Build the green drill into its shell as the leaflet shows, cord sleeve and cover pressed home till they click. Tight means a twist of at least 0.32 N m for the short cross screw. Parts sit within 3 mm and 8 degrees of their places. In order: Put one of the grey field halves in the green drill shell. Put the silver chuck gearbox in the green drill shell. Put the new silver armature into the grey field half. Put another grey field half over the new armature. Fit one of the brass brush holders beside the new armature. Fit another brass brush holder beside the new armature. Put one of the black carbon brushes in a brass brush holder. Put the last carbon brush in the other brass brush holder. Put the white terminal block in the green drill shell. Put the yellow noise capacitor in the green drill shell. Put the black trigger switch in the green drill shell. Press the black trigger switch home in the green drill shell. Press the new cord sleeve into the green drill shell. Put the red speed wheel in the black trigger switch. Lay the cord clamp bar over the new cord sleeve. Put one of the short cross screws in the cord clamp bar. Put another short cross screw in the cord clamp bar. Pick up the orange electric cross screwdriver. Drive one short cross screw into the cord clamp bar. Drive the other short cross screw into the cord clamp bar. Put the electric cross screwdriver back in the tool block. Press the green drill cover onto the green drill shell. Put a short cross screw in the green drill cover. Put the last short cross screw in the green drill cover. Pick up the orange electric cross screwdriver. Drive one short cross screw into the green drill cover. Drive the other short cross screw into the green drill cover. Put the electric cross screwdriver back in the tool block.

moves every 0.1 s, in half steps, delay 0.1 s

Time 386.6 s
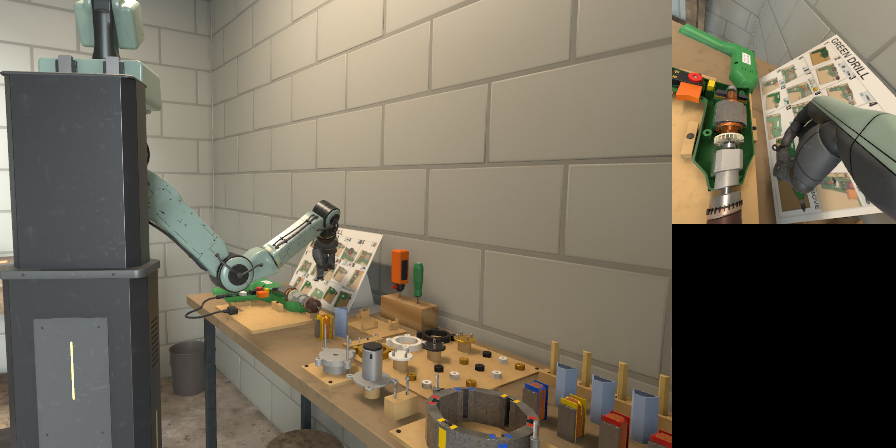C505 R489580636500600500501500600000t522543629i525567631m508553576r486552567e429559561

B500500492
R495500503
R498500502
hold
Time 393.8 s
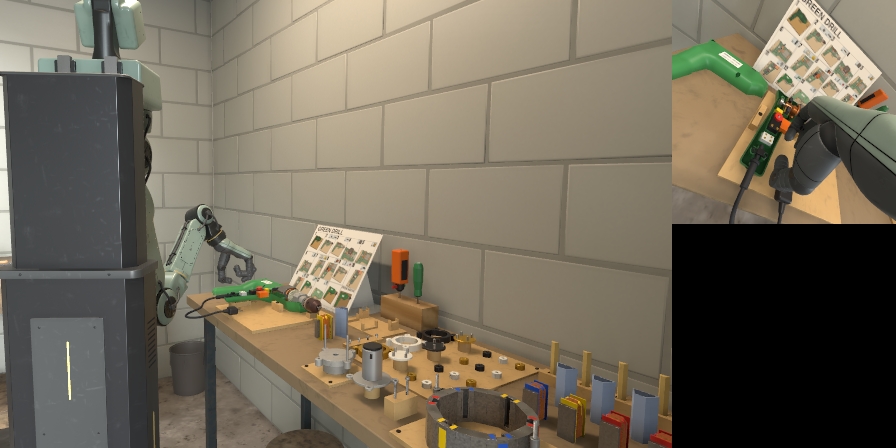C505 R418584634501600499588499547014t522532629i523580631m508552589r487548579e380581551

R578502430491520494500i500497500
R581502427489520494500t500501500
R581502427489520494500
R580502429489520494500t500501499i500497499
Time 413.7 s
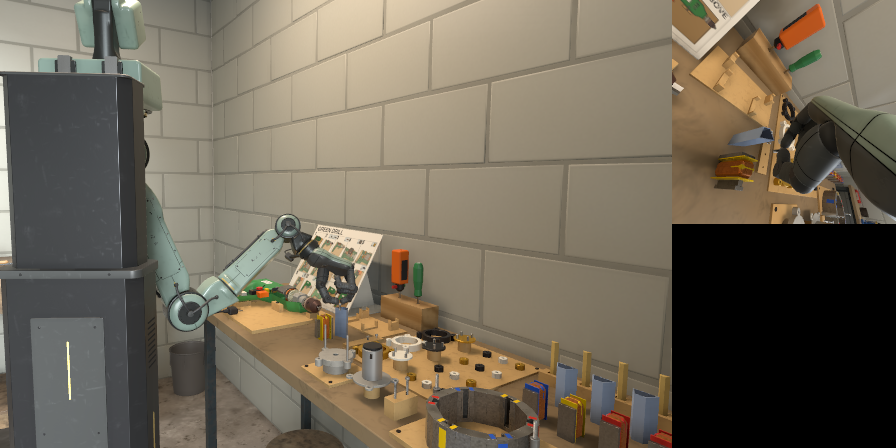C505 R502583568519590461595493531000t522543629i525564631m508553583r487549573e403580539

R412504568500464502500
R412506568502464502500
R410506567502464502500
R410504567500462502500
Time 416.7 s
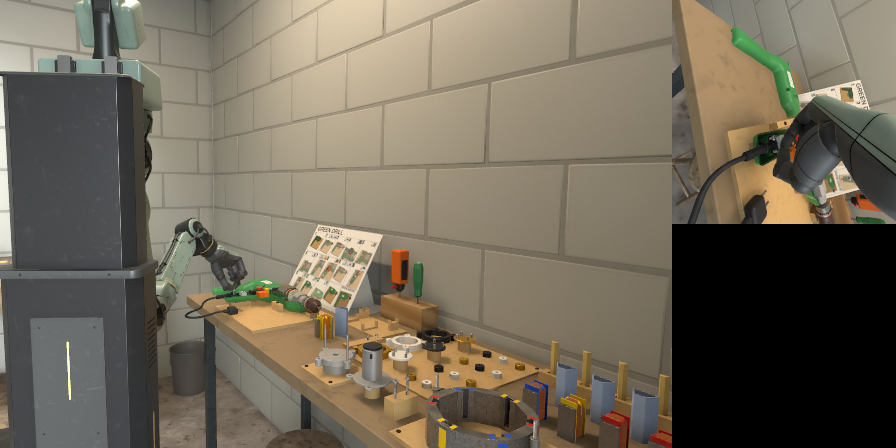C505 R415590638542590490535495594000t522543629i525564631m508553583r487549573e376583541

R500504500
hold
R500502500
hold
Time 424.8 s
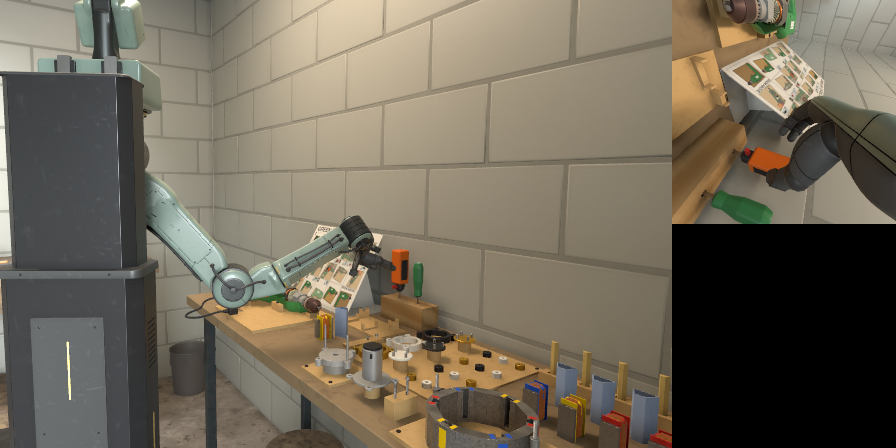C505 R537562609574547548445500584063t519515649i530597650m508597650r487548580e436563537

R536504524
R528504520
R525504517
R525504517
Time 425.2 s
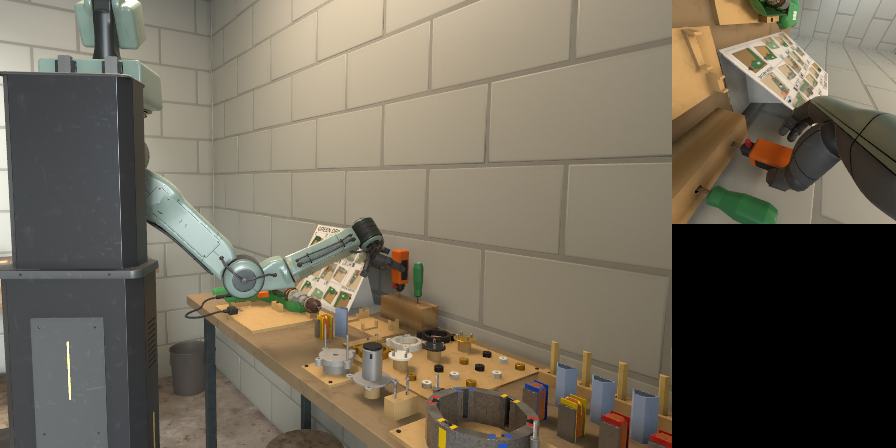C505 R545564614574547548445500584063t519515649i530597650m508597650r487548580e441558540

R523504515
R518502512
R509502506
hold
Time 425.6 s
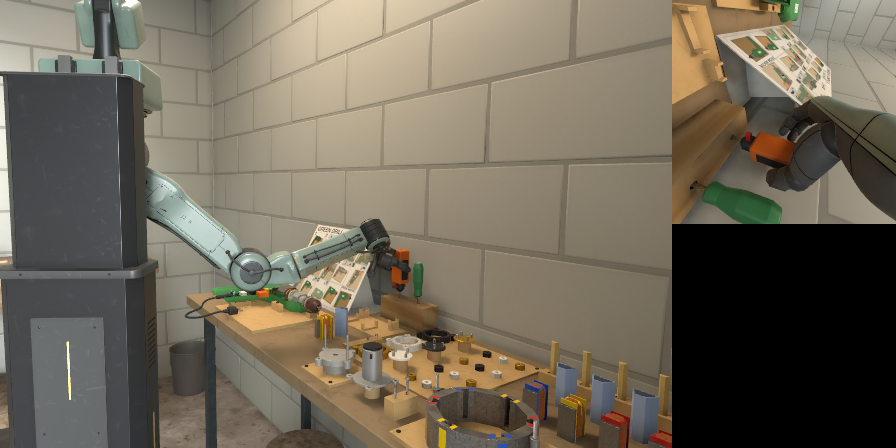C505 R549565617574547548445500584063t519515649i530597650m508597650r487548580e445554542

hold
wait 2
Rt500504500i500497500m500497500
Rt500505500i500495500m500495500
Rt500505500m500495500
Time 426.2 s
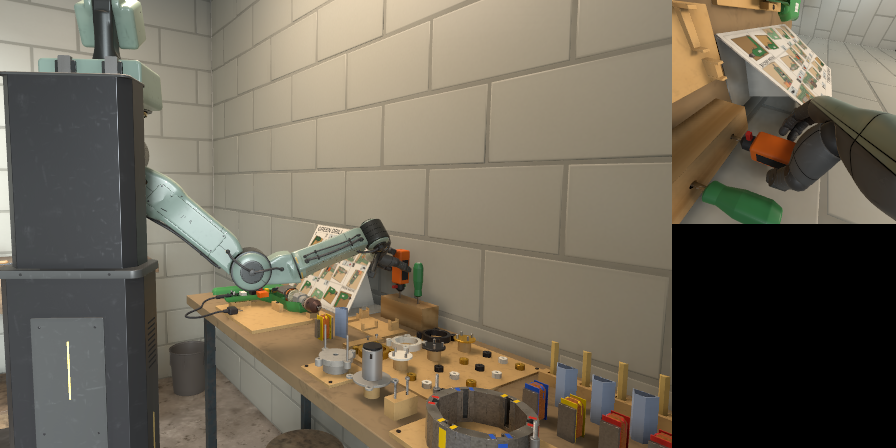C505 R549565617574547548445500584062t519516649i530597650m508596650r487548580e446553542

Rt500504500i500495500m500495500
Rt500504500i500495500m500495500
Rt500504500m500495500
Rt500504500i500496500m500495500
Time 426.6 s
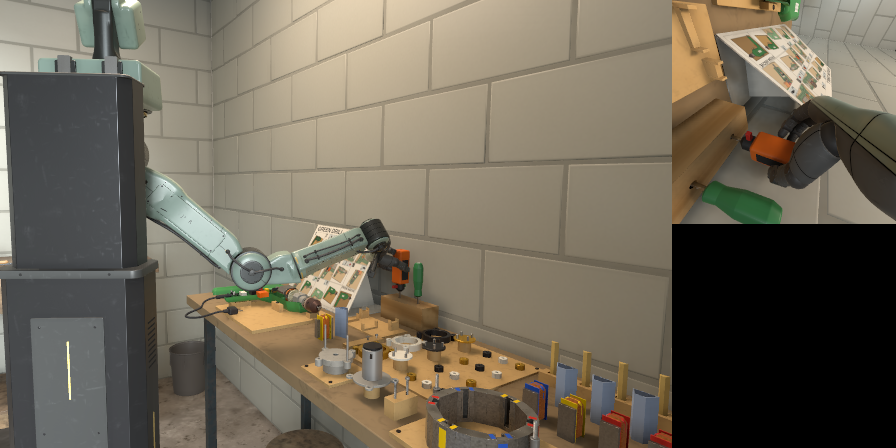C505 R549565617574547548445500584049t520522649i530590650m508589650r487548580e446553542

Rt500504500i500496500m500495500
Rt500504500i500496500m500495500
Rt500504500i500496500m500499500
Rt500499500i500496500
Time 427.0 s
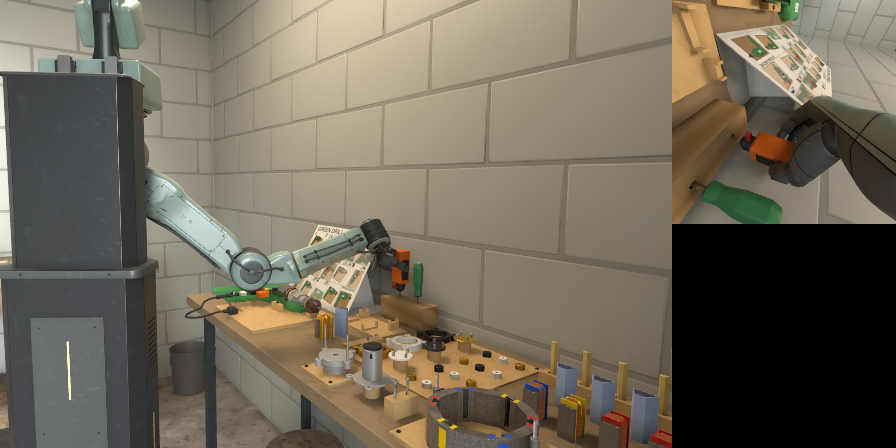C505 R549565617574547548445500584040t520525649i530585650m508584650r487548580e446553542

Rt500506499i500498500m500496499
Rt501521495i499492498m500489496r500500497
Rt503535490i499486496m499483494r500500496
Rt504538487i498483495m499482493
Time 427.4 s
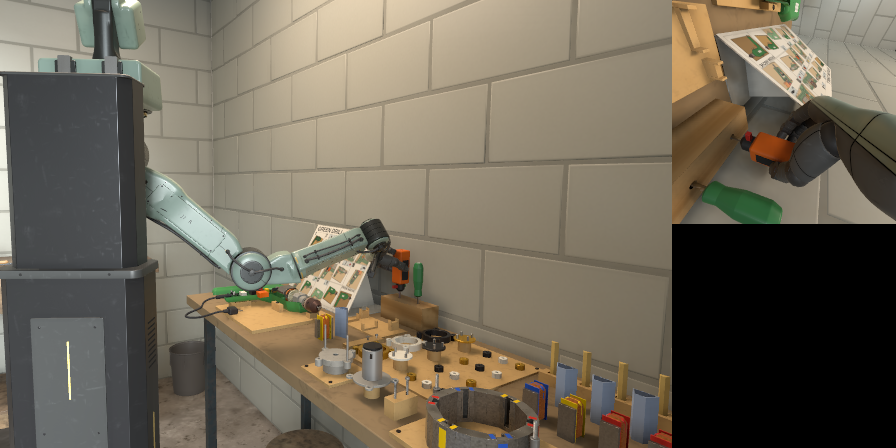C505 R549565617574547548445500584037t520527648i530583650m508583650r487548578e446553542

Ri498482495m499481493r500500497
Rr500500497
Rr500500497
Rm499480493r500501497
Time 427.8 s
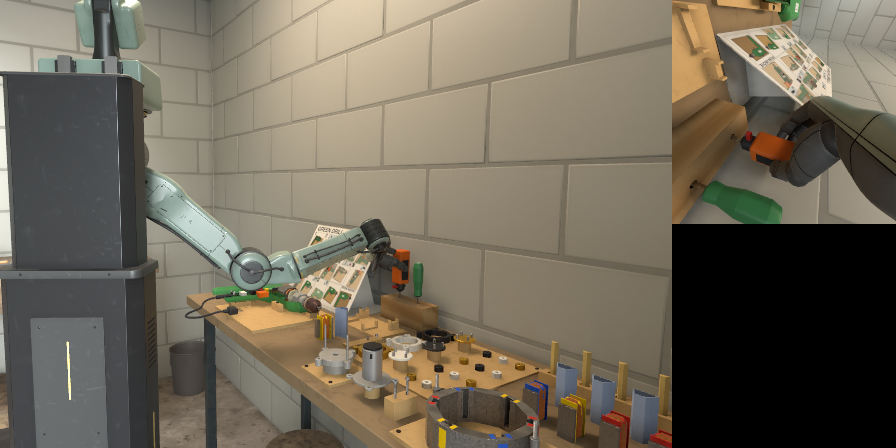C505 R549565617574547548445500584036t520528648i530583650m508583650r487549574e446553542

R498490500r500501497
R498474500
R500446500r500501497
R496416501
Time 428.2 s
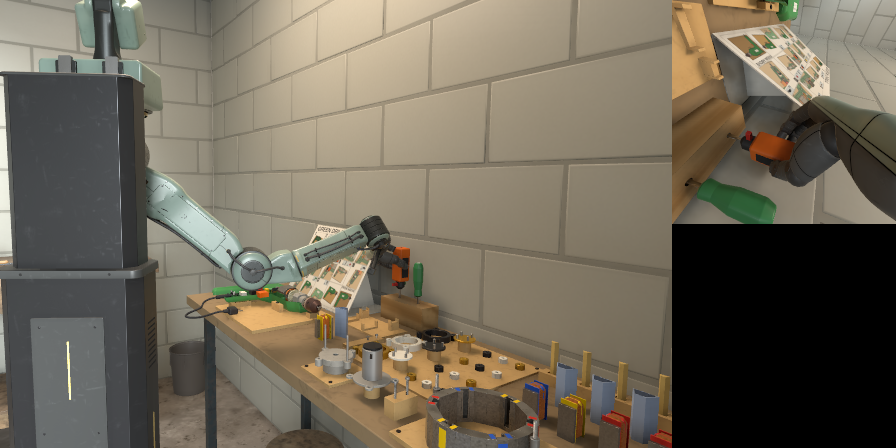C505 R549561617574547548446500584036t520528648i530583650m508583650r487550570e446553542

R477404503
R449414508502504500500r500502498
R426440511502508500500
R409466514500510500500
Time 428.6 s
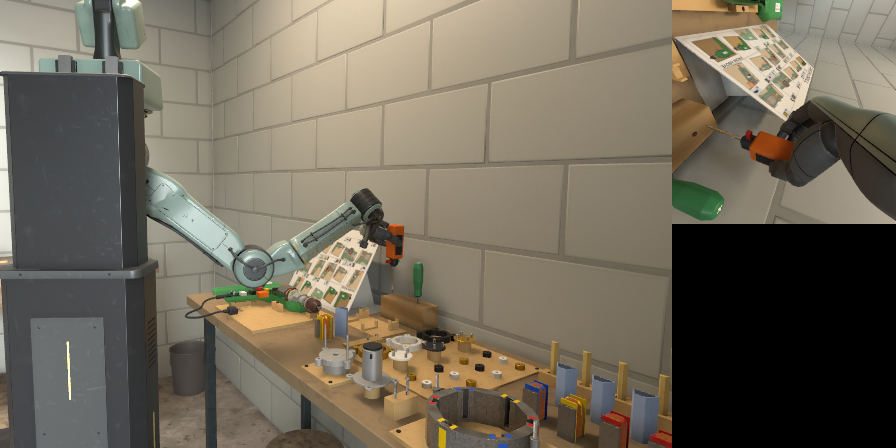C505 R542543618575547546447500585035t521528648i530583650m508583650r487551568e447552544

R401482516500510500500
R396486517500510500500
R394484517502512500500
R392486518502512500500t501537488
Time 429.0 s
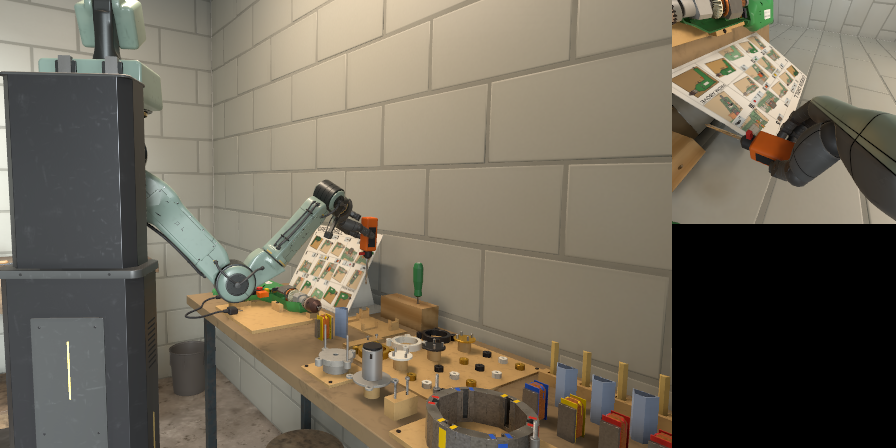C505 R520538621578547540454500589035t521528648i530583650m508583650r487552567e434562546

R390488518500510500500
R390490518500510500500
R392492518500512500500
R392496518500512500500
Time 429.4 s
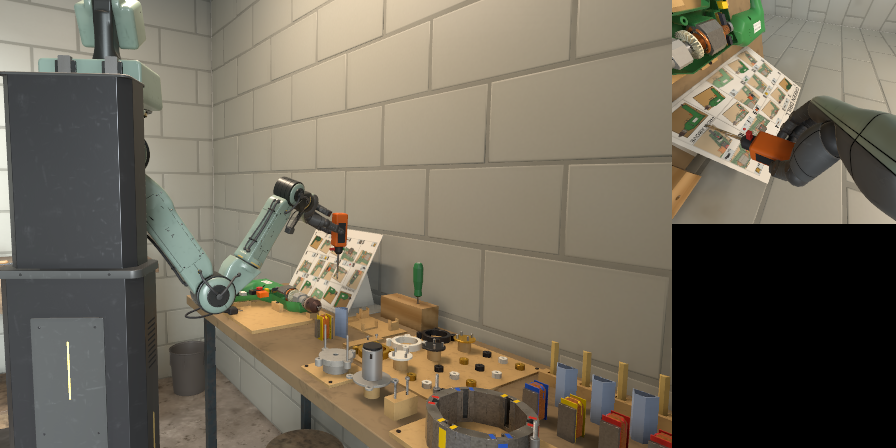C505 R497536625582547533463500593036t520528649i530583650m508583650r487552567e420570549

R392500516500510500500
R392502516500510500500
R392502516500512500500
R394506517500512500500
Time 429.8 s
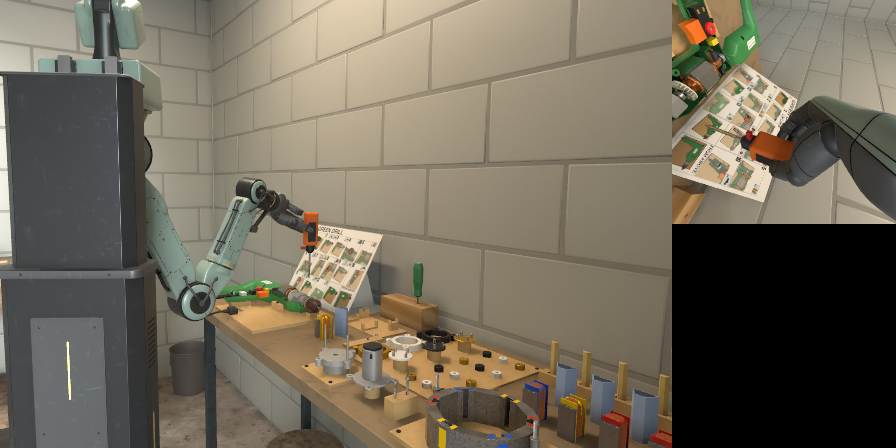C505 R473536628584547526471500596036t520528649i530583650m508583650r487552567e405576551

R398508518500510500500
R403512516500510500500
R403514516500510500500
R405514515500510500500
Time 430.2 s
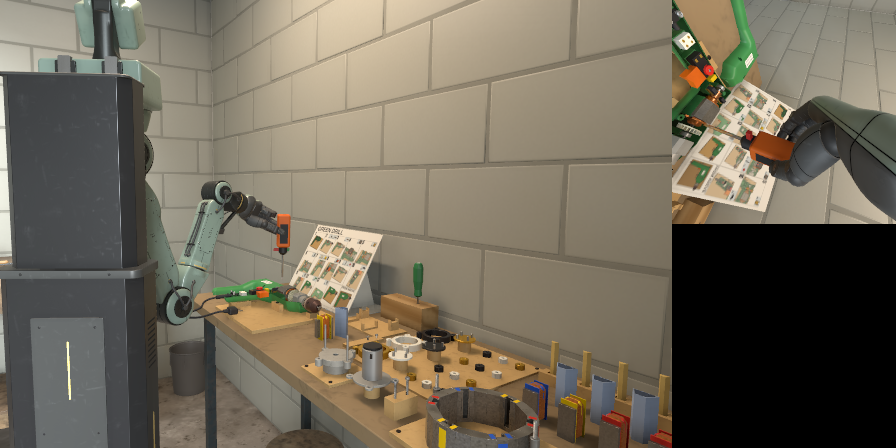C505 R451538631586547518480500598036t520528649i530583650m508583650r487552567e391580551

R407514515500508500500
R409516516500508500500
R409516514500510500500
R409516514500510500500
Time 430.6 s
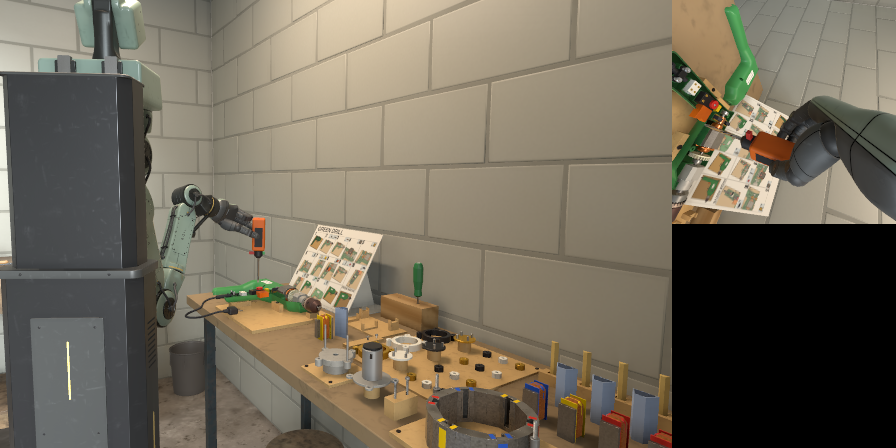C505 R430542635588547512487500599036t520528649i530583650m508583650r487552567e380581550

R409516516500510500500
R426516513500508500500
R456520507
R481518502500502502500
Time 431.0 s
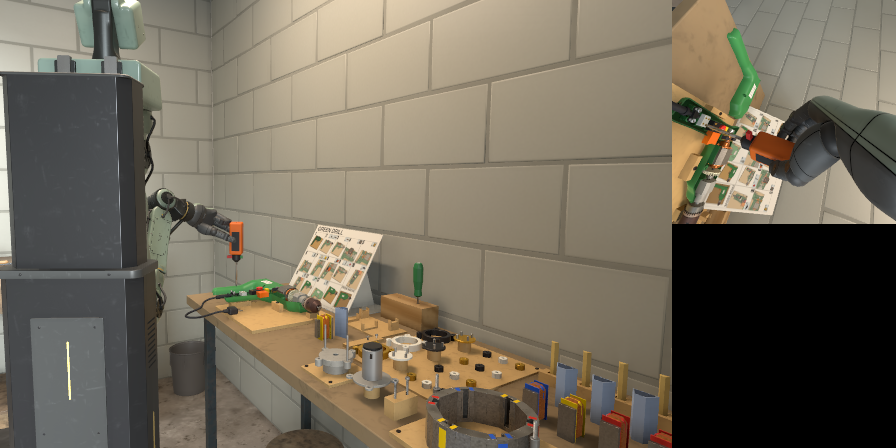C505 R412546637588546506494499600036t520528649i530583650m508583650r487552567e372581550

R496508499
hold
hold
Rt500537487
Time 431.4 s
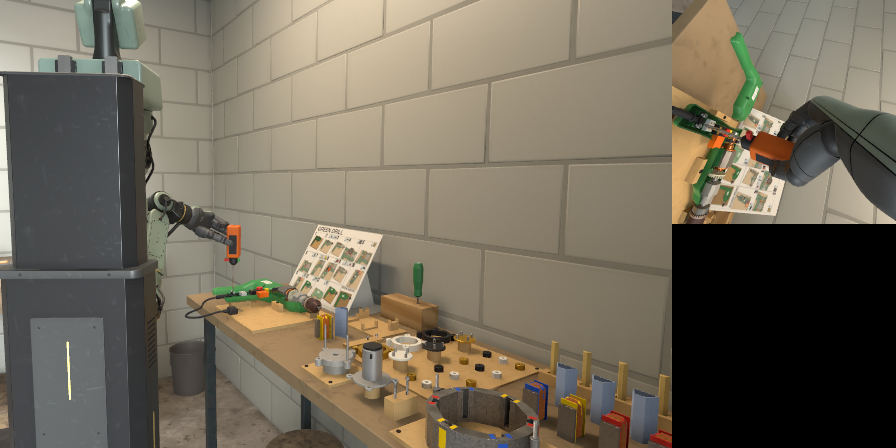C505 R411548637588547505494500600036t520528649i530583650m508583650r487552567e371582549

R500498500
hold
hold
hold
R503500496
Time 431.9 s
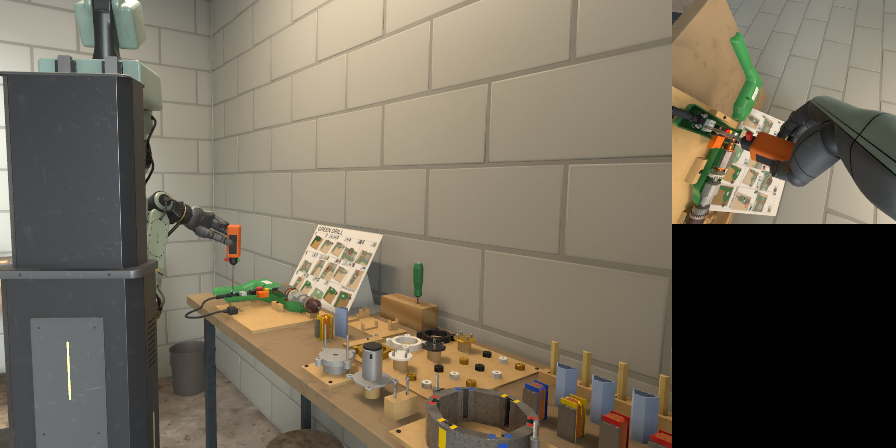C505 R411548637588547505494500600036t519528648i530583650m508583650r487552567e371582549

R508500493
hold
hold
hold
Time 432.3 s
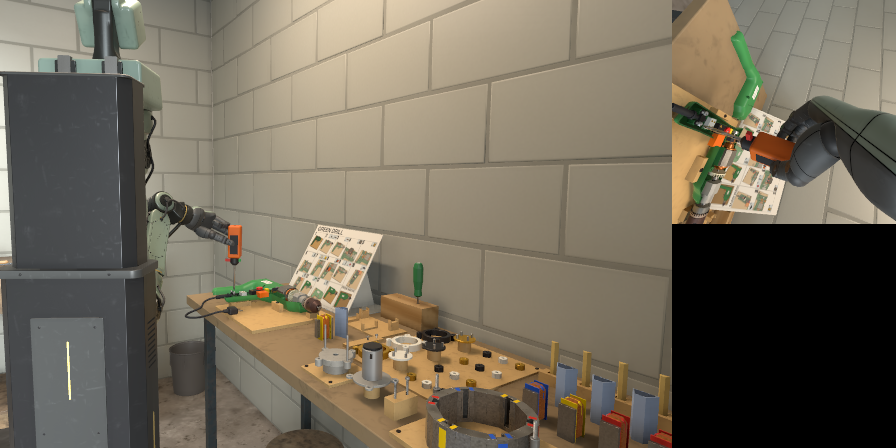C505 R412548637588547505494499600036t519528648i530583650m508583650r487552567e371582548

hold
hold
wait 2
R500506500
R500512502
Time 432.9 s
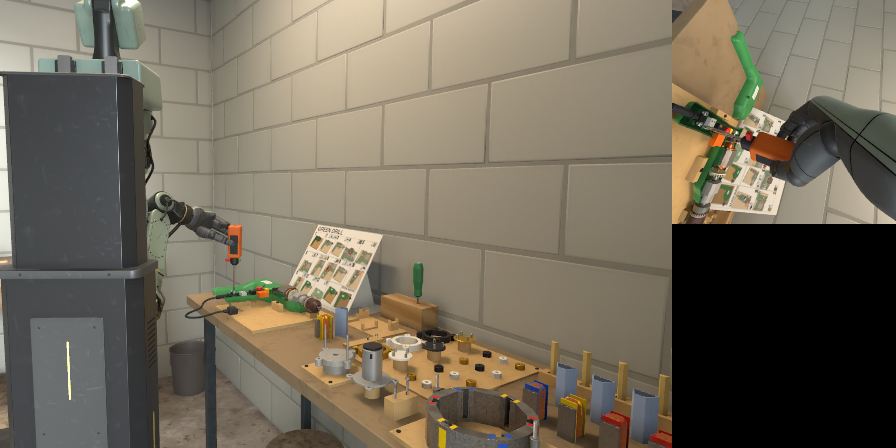C505 R412548637588547505494500600036t519528648i530583650m508583650r487552567e371582548

R500512502
R500508500
R500504500
hold
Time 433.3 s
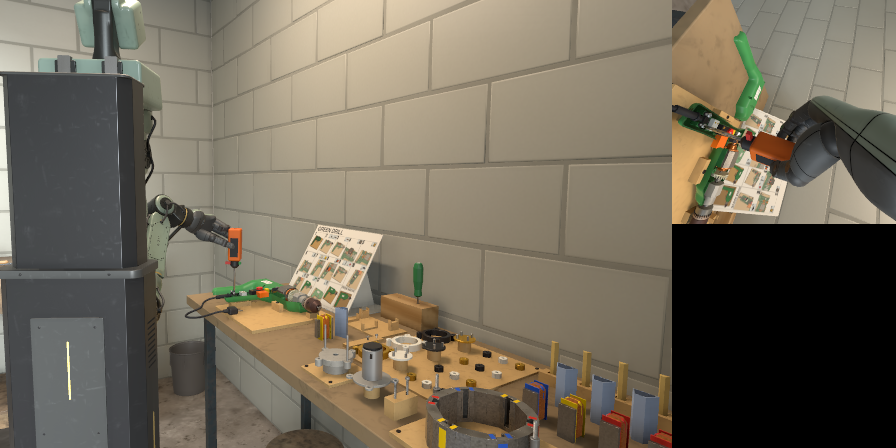C505 R412551637588547505494500600035t519528648i530583650m508583650r487552567e372582546

hold
R500504500t503536488
R500508500
R500512498498500500500
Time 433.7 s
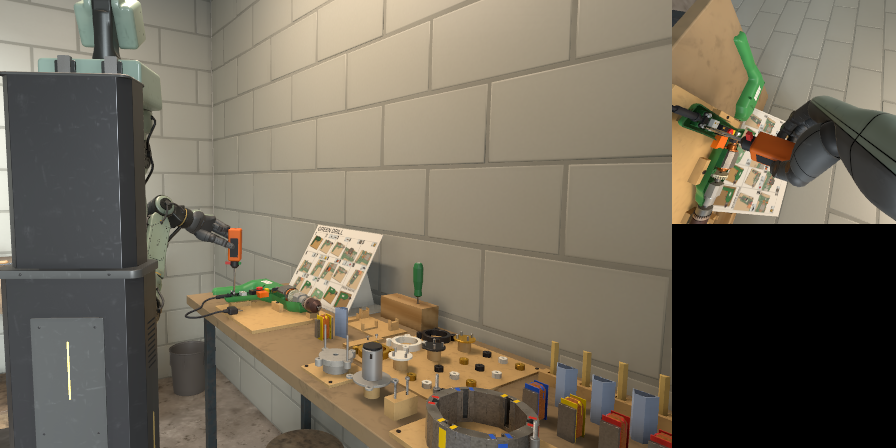C505 R412551637588547505494499600035t519528648i530583650m508583650r487552567e372583546

R500518500
R500520500
R502522500t506537487m500481492
hold
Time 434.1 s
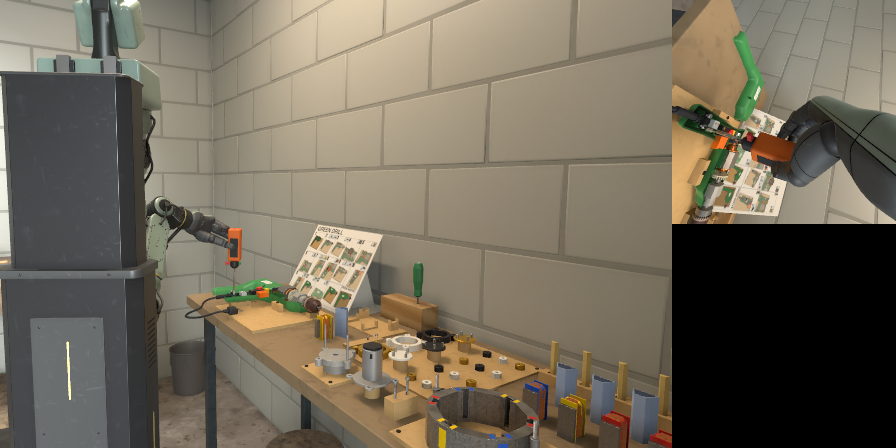C505 R411551637588547506494498600035t517528648i529583650m507583650r487552567e372583544

hold
hold
hold
hold
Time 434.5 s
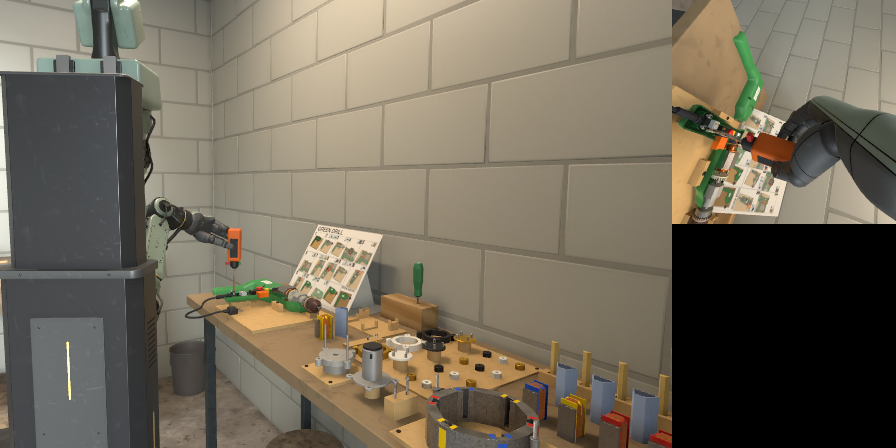C505 R411552637588546506494498600035t517528648i529583649m508583650r487552567e372583544

hold
hold
hold
hold
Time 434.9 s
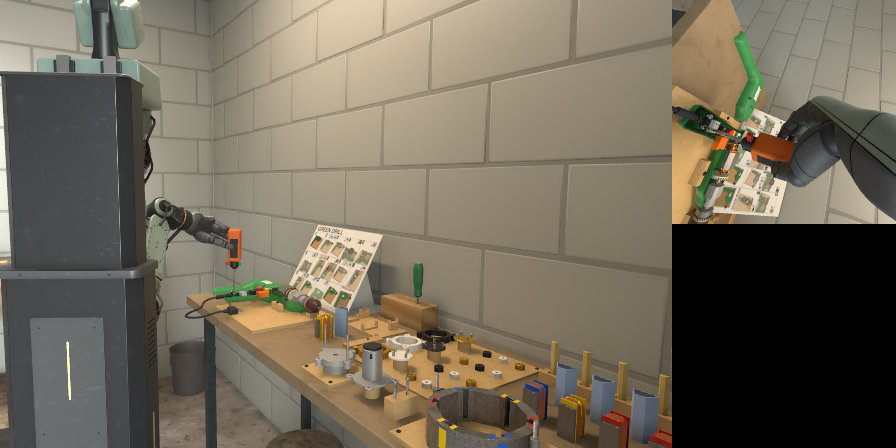C505 R411552637588547506494498600035t517528648i529583649m508583650r487552567e372583544

hold
hold
hold
hold
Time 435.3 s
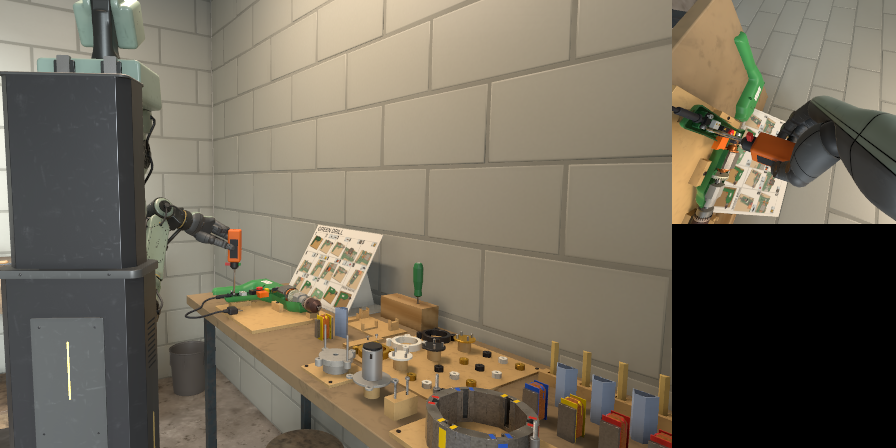C505 R411552637588547506494498600035t517528648i530583649m508583650r487552567e372583544

hold
hold
hold
hold
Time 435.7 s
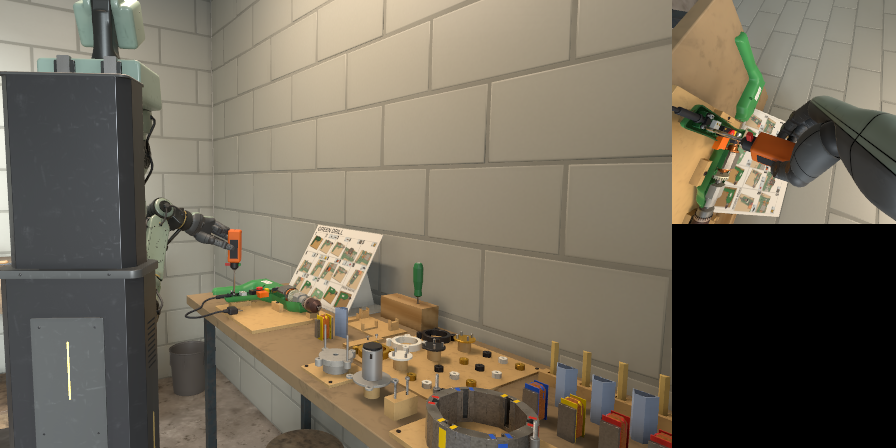C505 R412552637588547506494498600035t518528648i530583649m508583650r487552567e372583544

hold
Ri499486497m499484496
hold
hold
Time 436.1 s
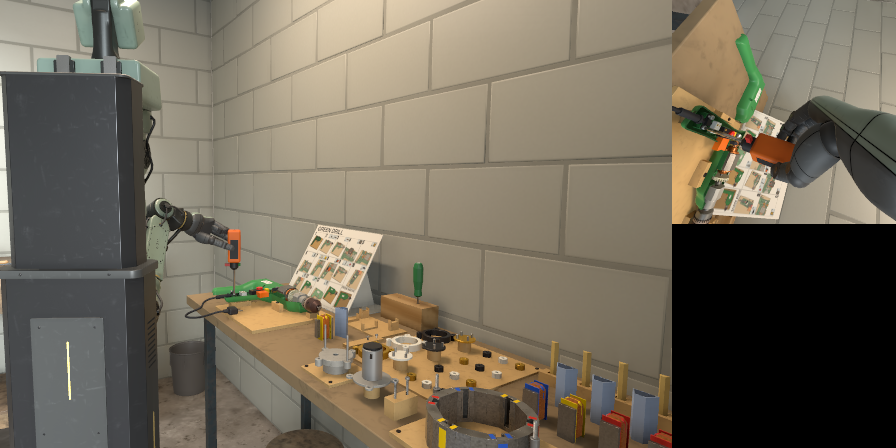C505 R411553637588547507493498600036t516526649i530580649m508581648r487552567e372583543

hold
hold
Rt508541486m500484495
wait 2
R504506499496502501500
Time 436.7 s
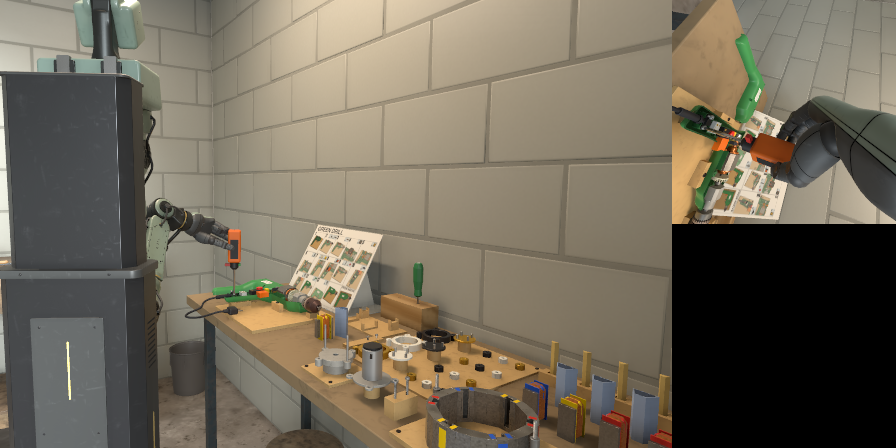C505 R411552637588547508492498600036t516526649i530580649m508581649r487552567e372583543

R504502499496500501500
R505498497496496499500
R503496496498492500500
R503496496500490500500
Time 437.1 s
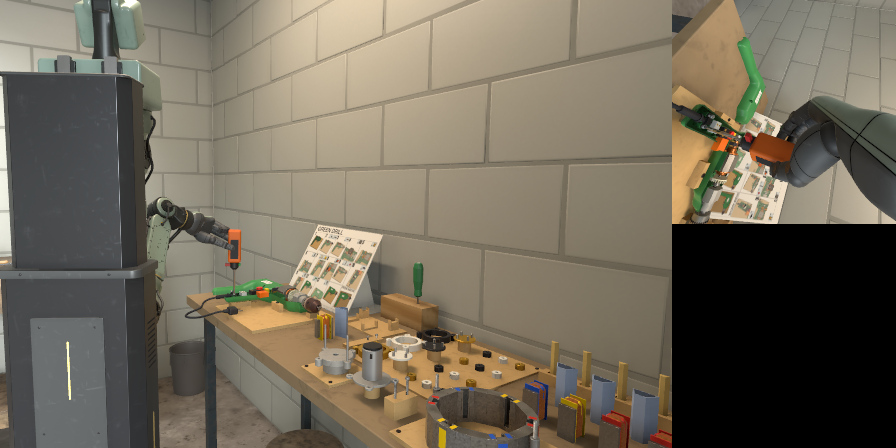C505 R412552637588547511488500599036t519526649i530581649m509582649r487552567e372583543

R503496496500488500500
R503496496500490500500
R500494498500492498500t503539487i498483495
R498490500
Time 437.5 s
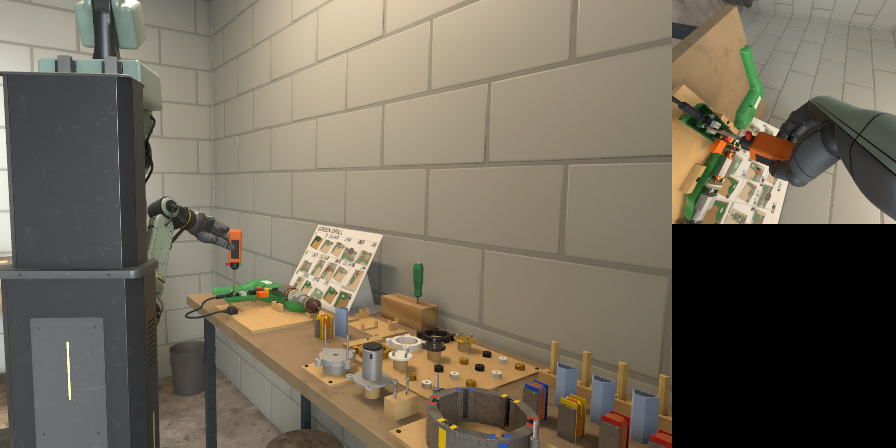C505 R412552637586547518479500598036t520528649i531583650m509583650r487552567e373584539

R498486500500500500500
R494486507500506500500
R490484518500514500500
R484490527498520500500
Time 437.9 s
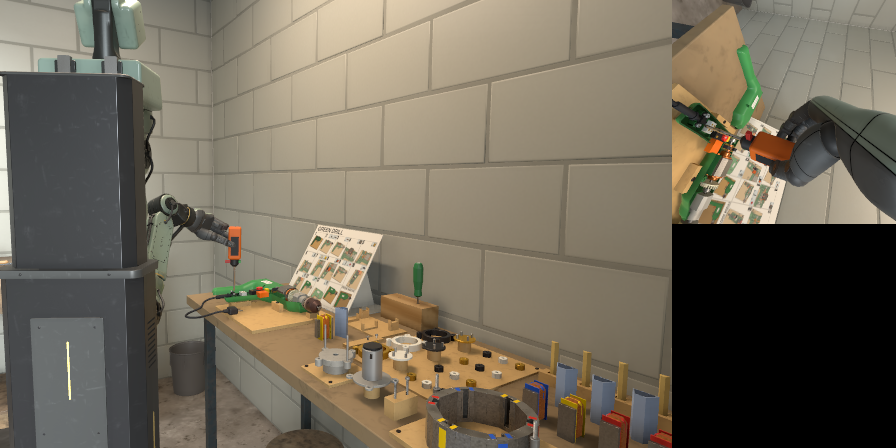C505 R411549638587547516482500598036t520528649i531583650m509583650r487552567e373583542

R480496528498522500500t502538487m499481493
R486498518500514498500
hold
R500498498
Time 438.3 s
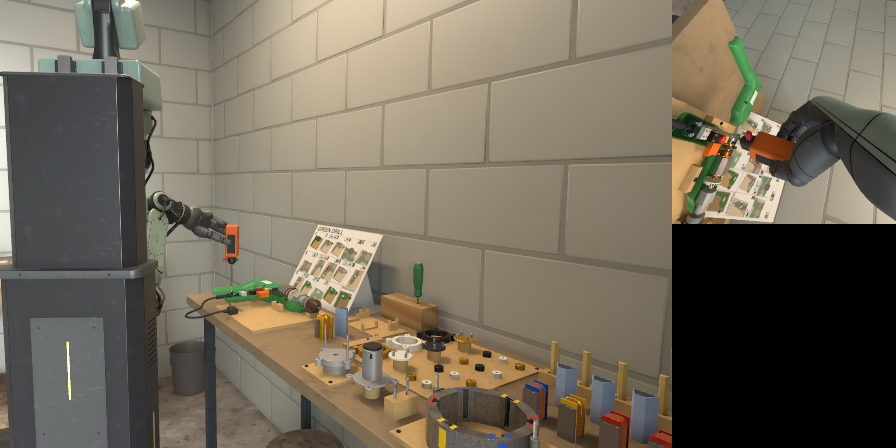C505 R408548642588546505494500600036t520528649i531583650m509583650r487552567e370581552

hold
hold
Rt501537487
hold
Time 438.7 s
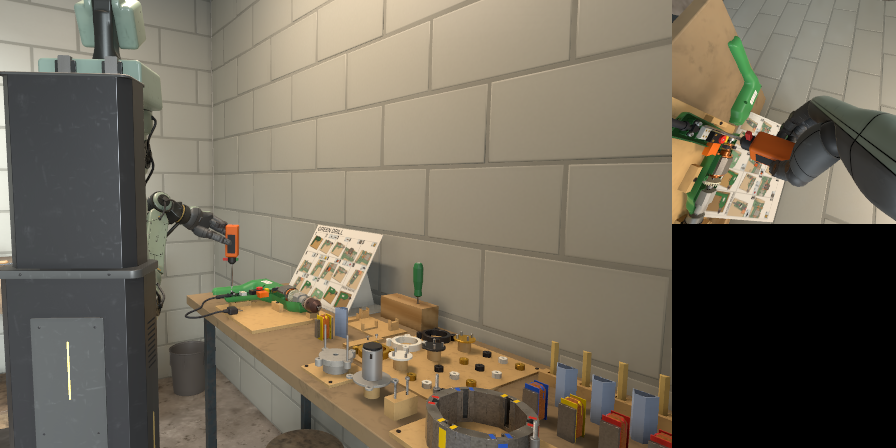C505 R408548642588546505494500600036t520528649i531583650m509583650r487552567e370581552

hold
hold
hold
hold
hold
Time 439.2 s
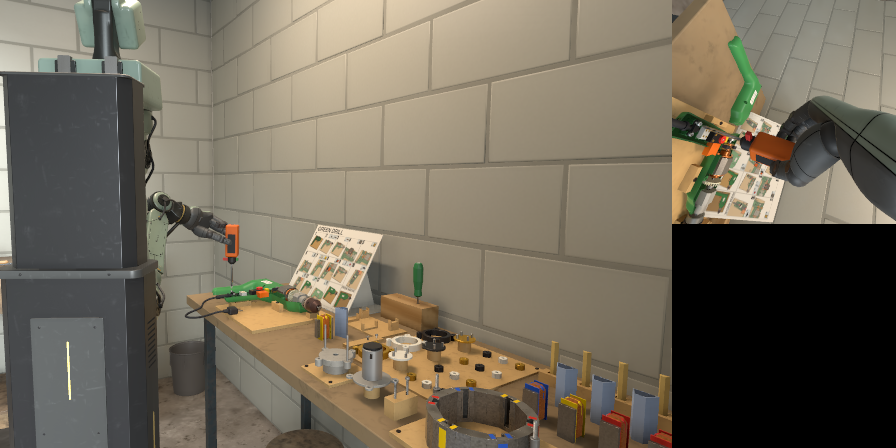C505 R408548642588546506494500600036t519528648i531583650m509583650r487552567e370581552

hold
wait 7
R500506502
R500512502
R500512502
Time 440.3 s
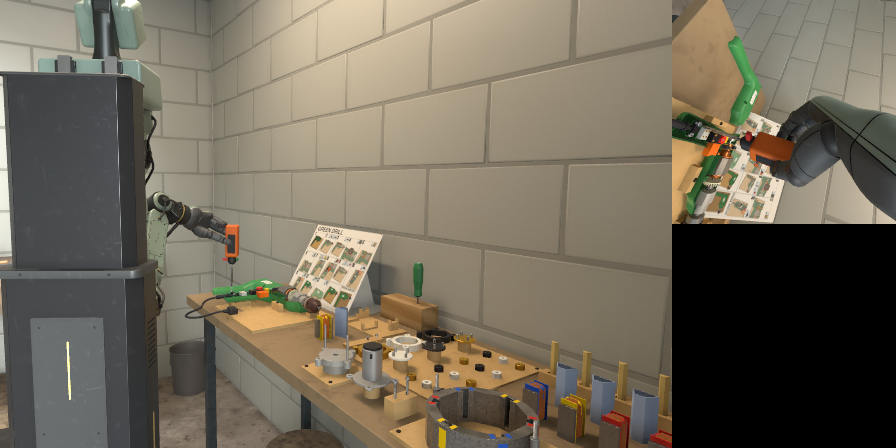C505 R408549642588546506494500600036t519528648i531583650m509583650r487552567e370581551

R500508500
R500504500
hold
hold
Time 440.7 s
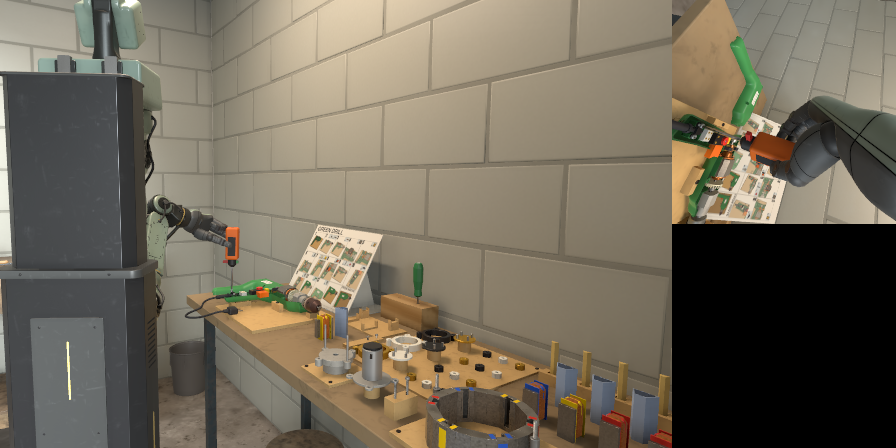C505 R408551642588546506494500600035t519528648i531583650m509583650r487552567e370581550

R500506500t501537487
R500510500
R500514498
R500518498
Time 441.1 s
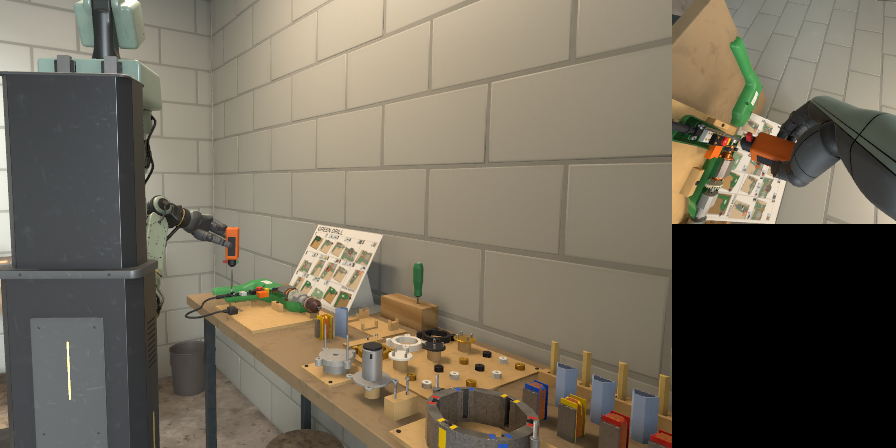C505 R408551642589546506494499600035t517528648i530583650m509583650r487552567e370581549

R502520500
R502522500t506537487
R504522501
hold
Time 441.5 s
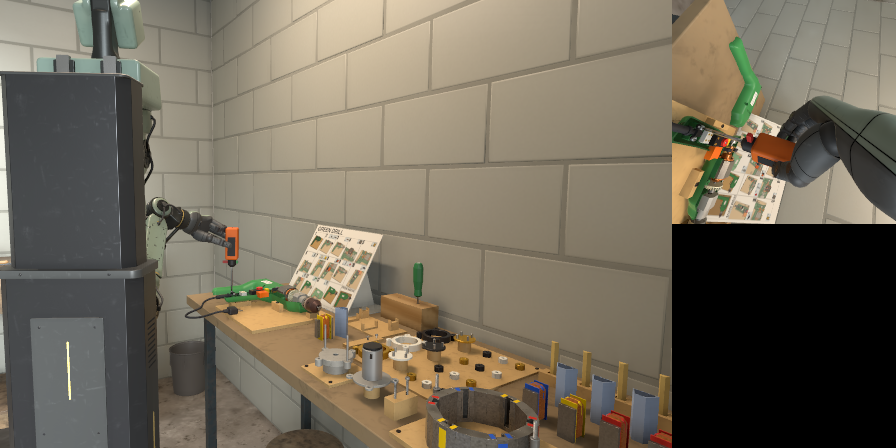C505 R408551642589546507493498600035t516528648i530582650m508583650r487552567e370582548

hold
hold
hold
hold
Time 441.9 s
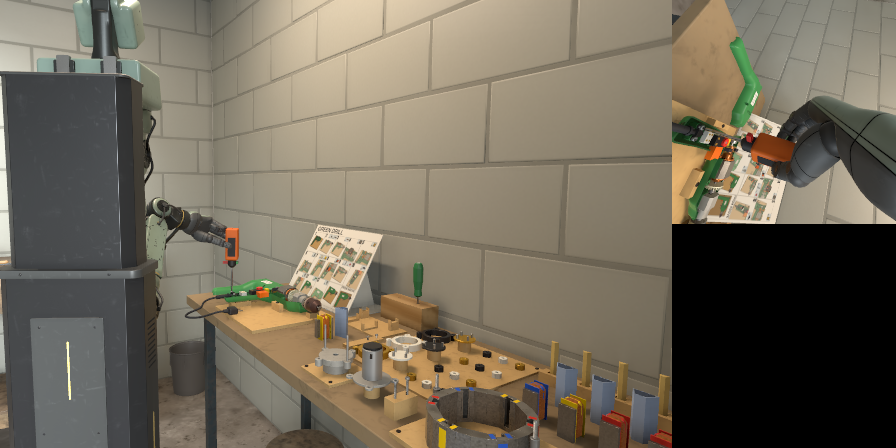C505 R408552642589546507493498600035t516528648i530582650m508583650r487552567e370582548

R502518500
hold
hold
hold
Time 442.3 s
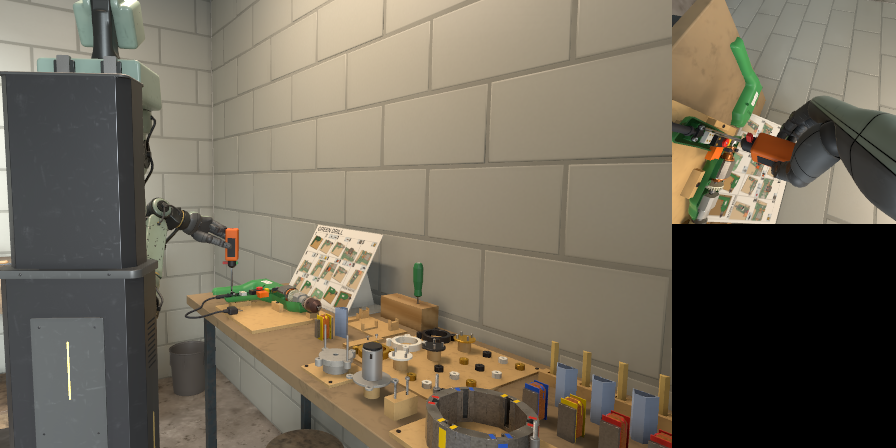C505 R408552642589546507493498600035t516528648i530582650m508583650r487552567e370582548

hold
hold
hold
hold
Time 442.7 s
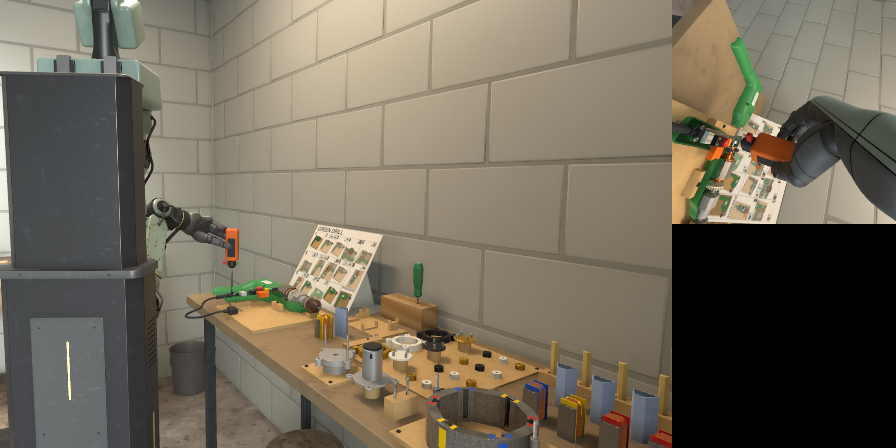C505 R408552642589546507493498600035t517528648i530582650m508583650r487552567e370582548

hold
hold
hold
hold
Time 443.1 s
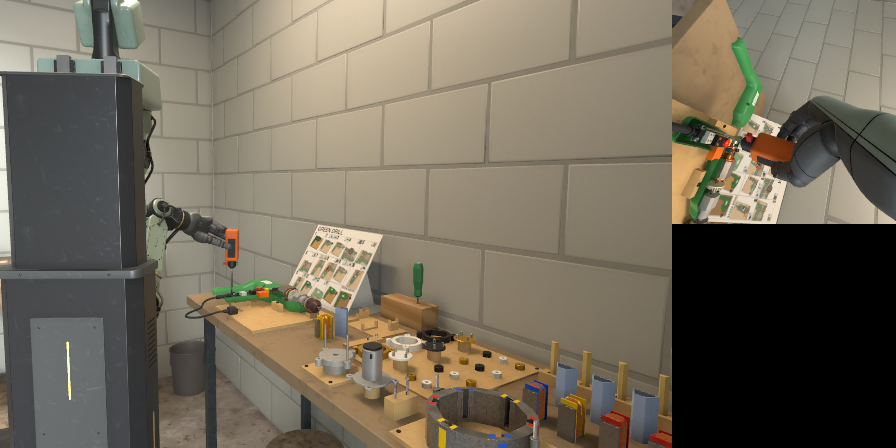C505 R408552642589546507493499600035t517528648i530582650m508583650r487552567e370582548

hold
hold
hold
hold
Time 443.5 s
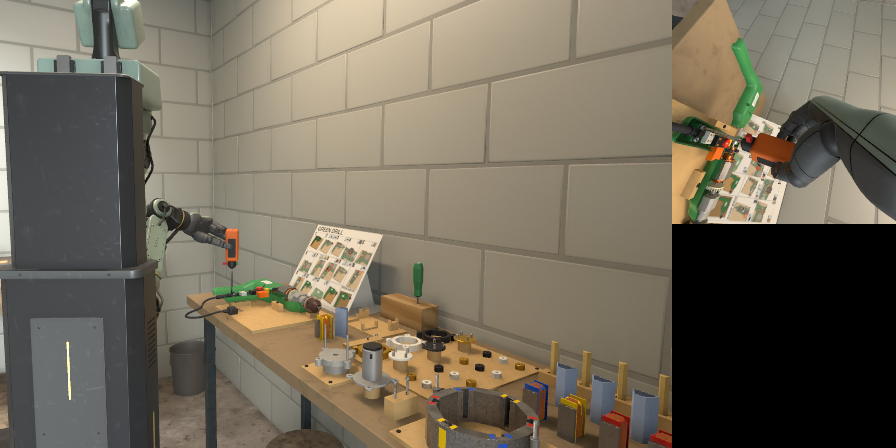C505 R408553642589546507492498600036t516527648i530581649m508582649r487552567e371582547

hold
Ri499487497m499484495
hold
hold
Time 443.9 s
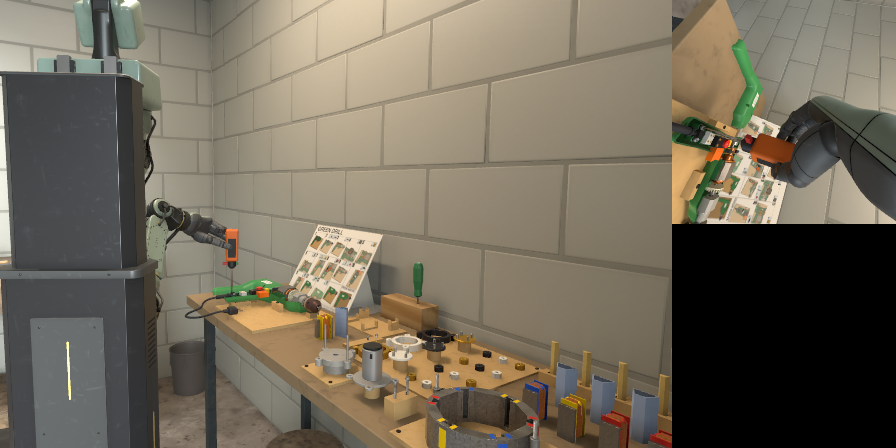C505 R408553642588546508492498600036t516526649i530580649m508581649r487552567e371582547

hold
hold
Rt508540486
hold
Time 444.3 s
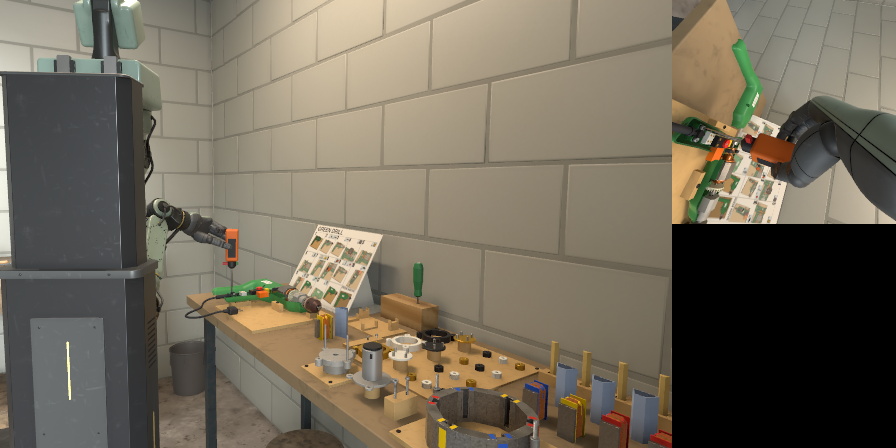C505 R408553643588546508492498600036t516526649i530580649m508581649r487552567e371582547

hold
R504506499496502501500
R504500499496498501500
R503498496496494501500
R503496496498492500500
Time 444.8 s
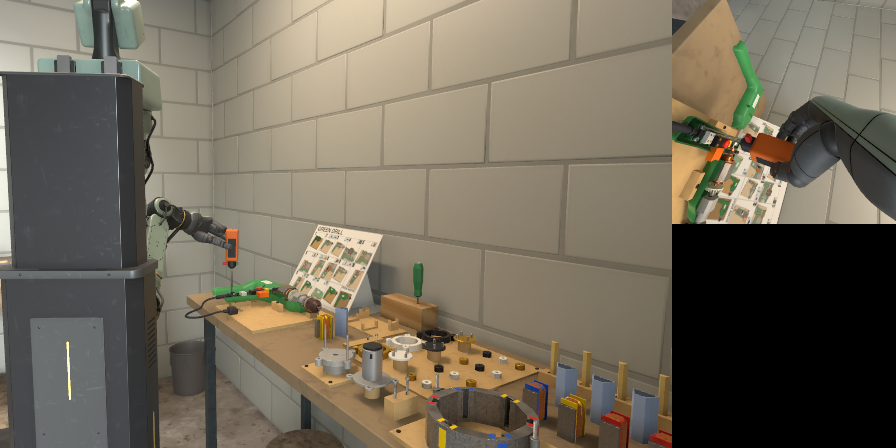C505 R408552642588547509489500599036t518526649i531581649m509582649r487552567e371582547

R503496496500490500500
R501496496500490500500i498484495
R500494498500490500500
R500494498500492500500
